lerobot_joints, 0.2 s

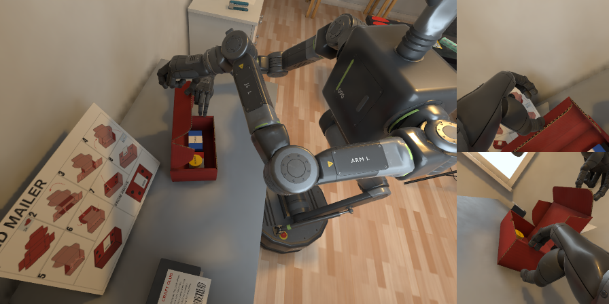R joints 24 35 -10 83 106 -73 -76, 486 -205 830, 18 57 -80, 23 77 59, 46, tips 15 16 125, 23 77 125, 6 78 125, -10 40 66, -21 39 60. L joints 85 5 -70 88 30 -82 62, 577 -104 1044, 32 -8 -94, -92 22 -33, 46, tips 15 -16 124, 24 -78 126, 6 -78 125, -10 -40 66, -21 -39 59. Torso joints 266. Base. Camera 554 431 1503, -17 -54 -83, -98 15 10
{"right_j1.pos": 23.7, "right_j2.pos": 35.0, "right_j3.pos": -10.0, "right_j4.pos": 82.8, "right_j5.pos": 106.2, "right_j6.pos": -72.6, "right_j7.pos": -75.5, "right_grip.pos": 48, "right_thumb_x.pos": 15.1, "right_thumb_y.pos": 16.2, "right_thumb_z.pos": 124.7, "right_index_x.pos": 23.0, "right_index_y.pos": 77.3, "right_index_z.pos": 125.0, "right_middle_x.pos": 5.8, "right_middle_y.pos": 77.6, "right_middle_z.pos": 124.9, "right_ring_x.pos": -9.7, "right_ring_y.pos": 40.2, "right_ring_z.pos": 66.3, "right_little_x.pos": -21.2, "right_little_y.pos": 39.0, "right_little_z.pos": 59.8, "left_j1.pos": 85.0, "left_j2.pos": 4.7, "left_j3.pos": -70.4, "left_j4.pos": 88.0, "left_j5.pos": 29.6, "left_j6.pos": -82.0, "left_j7.pos": 62.1, "left_grip.pos": 48, "left_thumb_x.pos": 14.5, "left_thumb_y.pos": -16.3, "left_thumb_z.pos": 124.4, "left_index_x.pos": 24.1, "left_index_y.pos": -77.6, "left_index_z.pos": 125.7, "left_middle_x.pos": 5.9, "left_middle_y.pos": -77.7, "left_middle_z.pos": 125.1, "left_ring_x.pos": -9.9, "left_ring_y.pos": -40.0, "left_ring_z.pos": 65.9, "left_little_x.pos": -21.4, "left_little_y.pos": -39.2, "left_little_z.pos": 59.3, "t1.pos": 266.0, "forward.pos": 0.0, "left.pos": 0.0, "turn_left.pos": 0.0}

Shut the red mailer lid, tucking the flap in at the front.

{"right_j1.pos": 23.8, "right_j2.pos": 35.1, "right_j3.pos": -10.6, "right_j4.pos": 82.5, "right_j5.pos": 105.2, "right_j6.pos": -72.3, "right_j7.pos": -75.2, "right_grip.pos": 33, "right_thumb_x.pos": 15.2, "right_thumb_y.pos": 16.2, "right_thumb_z.pos": 124.7, "right_index_x.pos": 22.8, "right_index_y.pos": 75.6, "right_index_z.pos": 125.0, "right_middle_x.pos": 5.2, "right_middle_y.pos": 70.1, "right_middle_z.pos": 123.7, "right_ring_x.pos": -10.5, "right_ring_y.pos": 40.2, "right_ring_z.pos": 65.9, "right_little_x.pos": -20.6, "right_little_y.pos": 38.8, "right_little_z.pos": 59.3, "left_j1.pos": 81.9, "left_j2.pos": 6.0, "left_j3.pos": -71.9, "left_j4.pos": 96.5, "left_j5.pos": 28.6, "left_j6.pos": -87.7, "left_j7.pos": 66.3, "left_grip.pos": 49, "left_thumb_x.pos": 14.7, "left_thumb_y.pos": -15.8, "left_thumb_z.pos": 124.4, "left_index_x.pos": 24.1, "left_index_y.pos": -78.2, "left_index_z.pos": 125.6, "left_middle_x.pos": 5.9, "left_middle_y.pos": -77.6, "left_middle_z.pos": 125.1, "left_ring_x.pos": -9.9, "left_ring_y.pos": -39.5, "left_ring_z.pos": 65.1, "left_little_x.pos": -21.0, "left_little_y.pos": -39.0, "left_little_z.pos": 58.6, "t1.pos": 265.5, "forward.pos": 0.0, "left.pos": 0.0, "turn_left.pos": 0.0}
